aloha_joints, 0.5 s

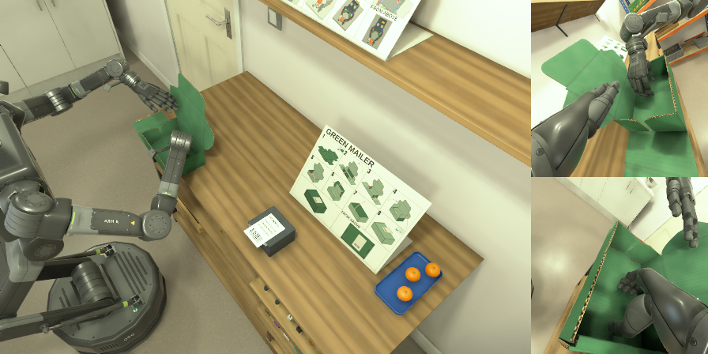R joints 56 20 -47 84 70 -76 -34, 518 -23 837, 2 1 -100, 21 98 1, 62, tips 9 8 123, 21 85 125, 4 85 125, -12 86 122, -27 88 109. L joints 54 41 -33 91 88 -71 -34, 544 174 934, 12 -24 -96, -43 86 -27, 30, tips 55 -104 75, 27 -143 97, 4 -153 102, -18 -145 98, -39 -122 86. Torso joints 252. Base. Camera 204 -1021 1932, 38 51 -78, 80 -60 0
[0.940, 0.719, -0.571, 1.590, 1.533, -1.237, -0.600, 0.31, 0.055, -0.104, 0.075, 0.027, -0.143, 0.097, 0.004, -0.153, 0.102, -0.018, -0.145, 0.098, -0.039, -0.122, 0.086, 0.982, 0.347, -0.825, 1.467, 1.218, -1.334, -0.593, 0.65, 0.009, 0.008, 0.123, 0.021, 0.085, 0.125, 0.004, 0.085, 0.125, -0.012, 0.086, 0.122, -0.027, 0.088, 0.109, 0.252, 0.000, 0.000, 0.000]

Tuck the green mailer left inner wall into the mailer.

[0.932, 0.725, -0.563, 1.601, 1.531, -1.231, -0.592, 0.31, 0.055, -0.104, 0.075, 0.027, -0.143, 0.097, 0.004, -0.153, 0.102, -0.017, -0.145, 0.097, -0.042, -0.124, 0.084, 0.948, 0.353, -0.821, 1.456, 1.227, -1.306, -0.621, 0.64, 0.015, 0.009, 0.124, 0.021, 0.086, 0.125, 0.004, 0.085, 0.125, -0.012, 0.086, 0.122, -0.027, 0.088, 0.109, 0.251, 0.000, 0.000, 0.000]
